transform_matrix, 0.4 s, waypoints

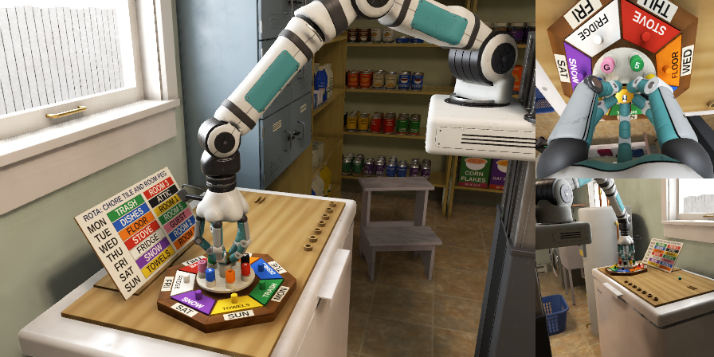R 543 419 98, 0 -1 -100, -88 -48 1, 23, tips 0 -20 146, 18 -6 146, 11 16 146, -11 16 146, -18 -6 146. Base. Camera 162 1226 568, 31 -89 -32, -94 -33 -1
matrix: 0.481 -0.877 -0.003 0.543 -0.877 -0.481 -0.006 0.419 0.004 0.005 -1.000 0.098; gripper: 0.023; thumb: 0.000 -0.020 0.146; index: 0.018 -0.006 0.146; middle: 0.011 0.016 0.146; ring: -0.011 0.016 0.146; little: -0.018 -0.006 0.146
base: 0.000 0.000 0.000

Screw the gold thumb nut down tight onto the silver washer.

matrix: 0.235 -0.972 -0.005 0.542 -0.972 -0.235 -0.006 0.419 0.005 0.006 -1.000 0.095; gripper: 0.008; thumb: 0.000 -0.010 0.142; index: 0.005 -0.002 0.139; middle: 0.005 0.006 0.139; ring: -0.004 0.005 0.139; little: -0.006 -0.002 0.140
